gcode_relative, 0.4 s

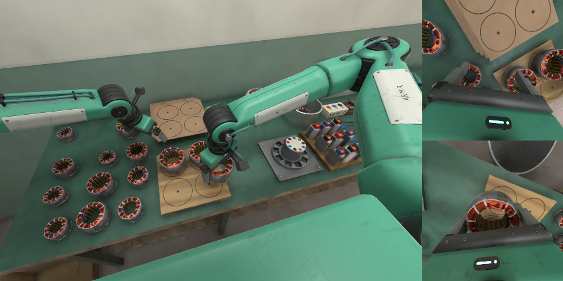R 401 -120 123, 0 0 -100, -49 87 0, 99. L 608 82 134, 25 -22 -94, -65 -76 1, 110. Base. Head -16 50. Camera 131 -20 612, 62 -17 -77, -27 -96 0

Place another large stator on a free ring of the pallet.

T1 G91 G1 X-0.8 Y26.6 Z-23.8 A-0.5 B0.2 C0.0 S89.2
T2 G91 G1 X79.0 Y53.0 Z-9.2 A-0.1 B-0.2 C5.1 S109.8
